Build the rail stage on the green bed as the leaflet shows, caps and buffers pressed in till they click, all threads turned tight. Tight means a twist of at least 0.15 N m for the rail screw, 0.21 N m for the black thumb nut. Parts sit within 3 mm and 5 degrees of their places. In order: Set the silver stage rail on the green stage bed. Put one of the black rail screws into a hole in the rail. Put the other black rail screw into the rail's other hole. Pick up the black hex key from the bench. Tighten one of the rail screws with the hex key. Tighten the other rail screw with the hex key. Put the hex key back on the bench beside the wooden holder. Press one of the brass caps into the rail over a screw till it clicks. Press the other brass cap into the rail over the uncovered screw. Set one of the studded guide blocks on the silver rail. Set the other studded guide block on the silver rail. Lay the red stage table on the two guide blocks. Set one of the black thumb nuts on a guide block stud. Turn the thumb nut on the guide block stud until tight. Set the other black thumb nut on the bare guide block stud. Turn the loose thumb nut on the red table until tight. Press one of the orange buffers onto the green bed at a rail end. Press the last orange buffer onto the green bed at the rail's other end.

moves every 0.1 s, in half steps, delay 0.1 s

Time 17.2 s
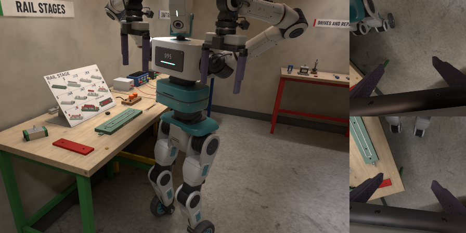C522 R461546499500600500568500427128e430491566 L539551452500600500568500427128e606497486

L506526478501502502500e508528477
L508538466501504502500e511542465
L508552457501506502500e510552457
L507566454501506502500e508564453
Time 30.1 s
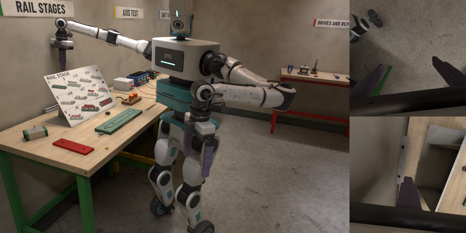C522 R331582626491599495594507466000e407534650 L522616432500600500539500408128e594556453

R504572535469498520533
R504572535467498520500
R503572533471498519500e560562544
R504572529475498517500
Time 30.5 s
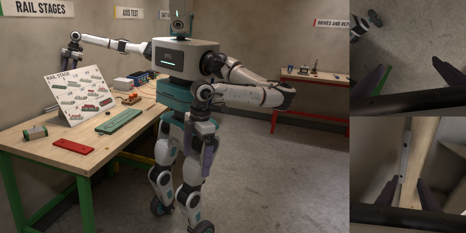C522 R332598634476593471593513465050e421549666 L523615432500600500539500408128e594556453

R502570521481496517500
R502570521487496514500
R501568519490498513500
R501570517490498513500e520540502
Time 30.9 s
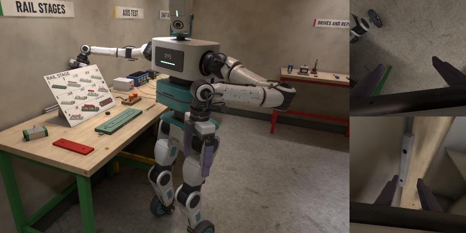C522 R333612639467585458592518465050e431559671 L523615432500600500539500408128e594556453

R501568513490498513500
R500562511492498512500
R499540509
R500514504499500503500
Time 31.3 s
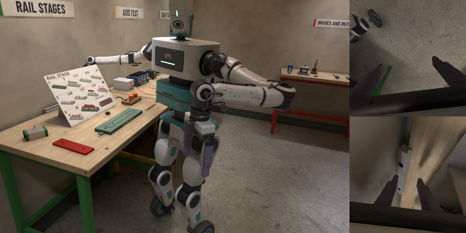C522 R333629643459577451590525465050e435568671 L522615432500600500539500408128e594556453

hold
hold
hold
hold
hold
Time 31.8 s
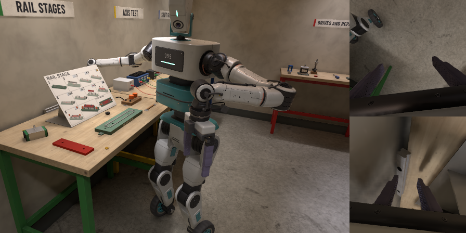C522 R333631643458576450590526465050e435569671 L523615432500600500539500408128e594556453

R498500501
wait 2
R500500500
hold
R498504501
R496516500501500502500
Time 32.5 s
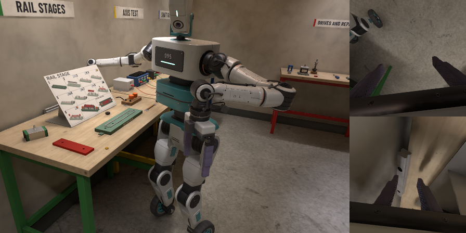C522 R333631643458576450590526465050e435569671 L523615432500600500539500408128e594556453

R496524500
R496524502501500502500
R498520501
R500518500
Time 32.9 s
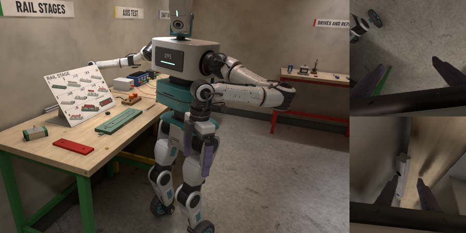C522 R332636643458576451590527465050e434570670 L522615432500600500539500408128e594556453

R500512500
R500506500
R500502500
hold
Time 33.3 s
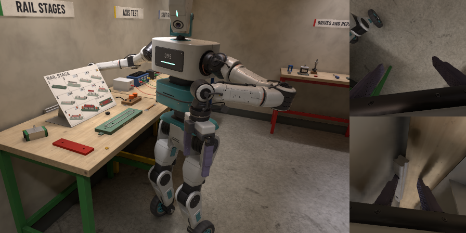C522 R332638643457576451590528465050e434571669 L522615432500600500539500408128e594556453

hold
R507500497499500498500
R517500493498500494480
R521498493495500489500
R522496491494500485500
R525496487493498479500
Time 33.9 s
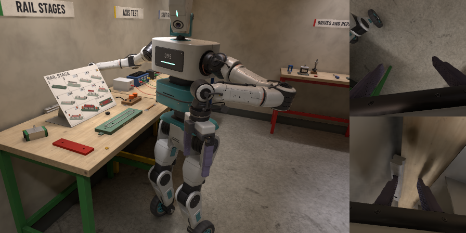C522 R334637642460577450590523464044e435571670 L523615432500600500539500408128e594556453

R525496487492500477500
R518496490494500485500
hold
hold
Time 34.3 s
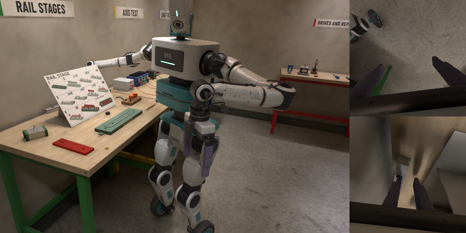C522 R338636640470578446592510463030e432568669 L522615432500600500539500408128e594556453

hold
R510502509500498496496
R519502520
R522502527501500493500
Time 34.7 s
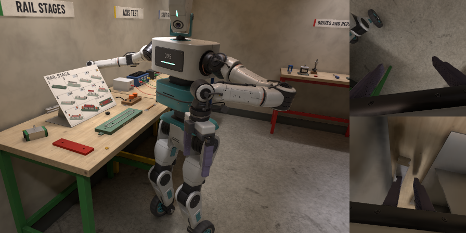C522 R339636641472579445593508464030e432568669 L523615432500600500539500408128e594556453

R525506533
R526510537504502494500
R527512534504500494500
R527512528
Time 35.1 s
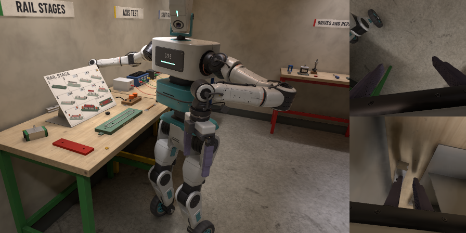C522 R344635647472579446593507463027e434568671 L523615432500600500539500408128e594556453

R524510525504500494500
R513496516
R502480504504498494500
R484460494515500494500
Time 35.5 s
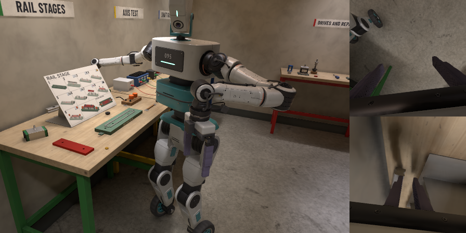C522 R347635652474581447593506463026e437567672 L523615432500600500539500408128e594556453

R477456488526502489500
R476460484529502488500
R474468480530502489536
R477480477532502489500
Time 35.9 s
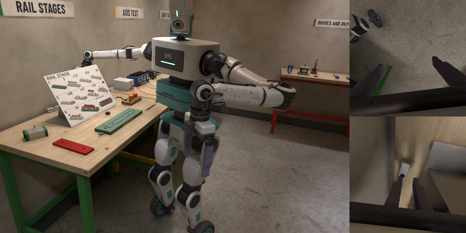C522 R342625649481591464593505463026e431558671 L523615432500600500539500408128e594556453

R478492473532500489500
R480508469531500487500
R483520464529502488500
R484526463528502490500
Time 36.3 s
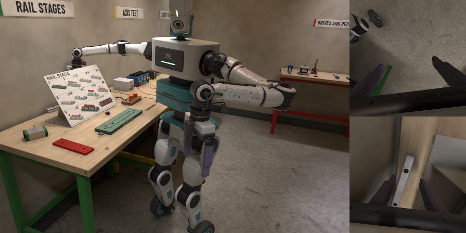C522 R337625642490599487593505464062e419548664 L523615432500600500539500408128e594556453

R487526464525502492500e450478443 Le498500501
R492516477516502496500
hold
hold
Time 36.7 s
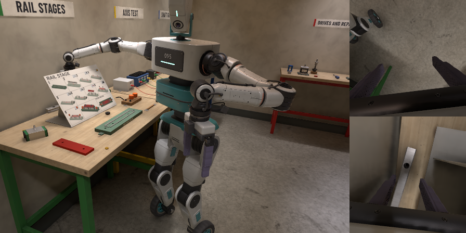C522 R335629636495600503593506463062e409543653 L522615432500600500539500408128e594556453

R501500502
R498502496500498500503
R489508483501500502500
R478514468502500504500
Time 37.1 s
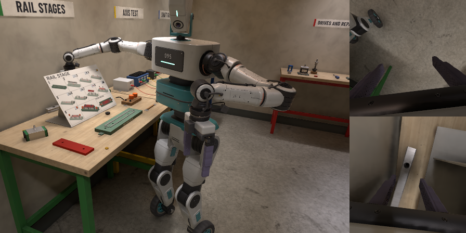C522 R335630636494600502593506464062e409543653 L523615432500600500539500408128e594556453

R474520459502500506500
R475522461502500506500
R485526474502500504500
R493530488
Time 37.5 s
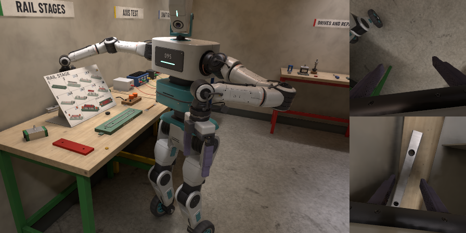C522 R329634627491600504593510464065e404543646 L523615432500600500539500408128e594556453

R497534499
R500532500
R500518500
hold
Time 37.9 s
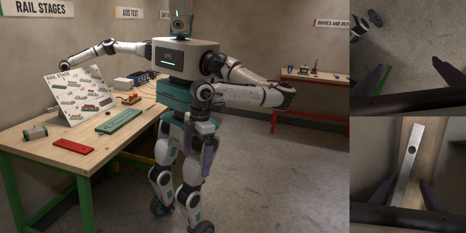C522 R329641627491599504593510464065e402545643 L522615432500600500539500408128e594556453

R500500500
hold
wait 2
R506500498498500496471
R509502496498500494500
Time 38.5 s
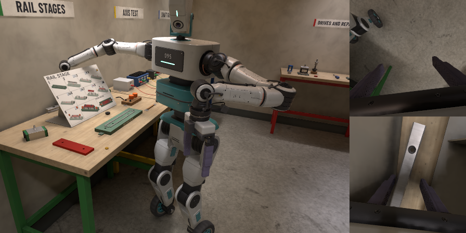C522 R329641627491600504593510464065e402545643 L523615432500600500539500408128e594556453

R511502495497500493500
R512502493497500493500
R508502494498500494500
R509502496498498496460
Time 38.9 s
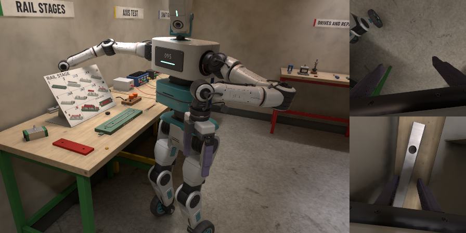C522 R331641626496600501593504463039e401545642 L522615432500600500539500408128e594556453

R503500501500498500464
R501500502
hold
R500498500
R501480502503498501500
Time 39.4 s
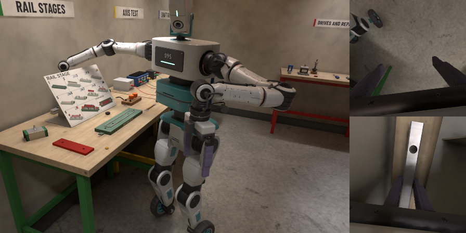C522 R331641625497600501593503463028e401546641 L523615432500600500539500408128e594556453

R503458501
R500438496
R501438493
R501452497
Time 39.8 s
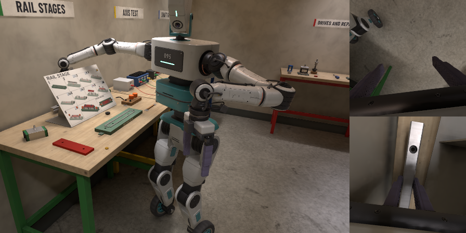C522 R332637626497600502593504464028e403544644 L522615432500600500539500408128e594556453

hold
R500488500
hold
hold
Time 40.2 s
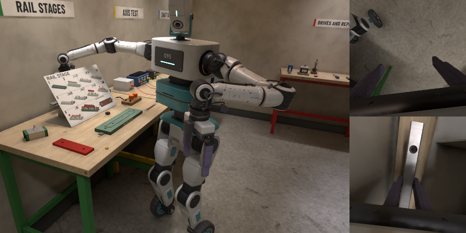C522 R332631626497600502593504464028e404543646 L522615432500600500539500408128e594556453

hold
R501490497
R503490497
hold
hold
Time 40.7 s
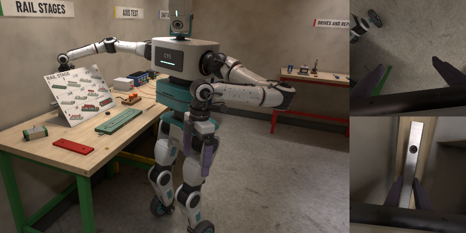C522 R332631625497600502593504464028e404543646 L522615432500600500539500408128e594556453

hold
R499456498
R501420497
R501398497
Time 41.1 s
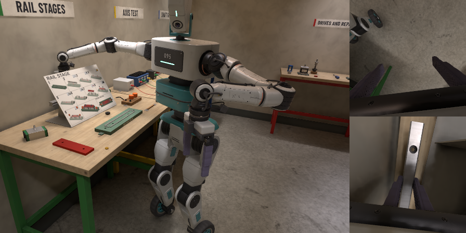C522 R332625625497600502593504463028e404542646 L522615432500600500539500408128e594556453

R502394499
R501392497
R501390497
R501390497
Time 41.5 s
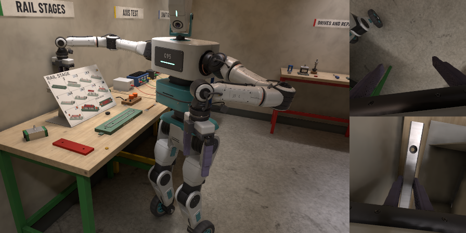C522 R332604625497600502593504463028e406539648 L522615432500600500539500408128e594556453

R501390497
R501392497e497464482
R504392494e498460479
R514394487e499464481
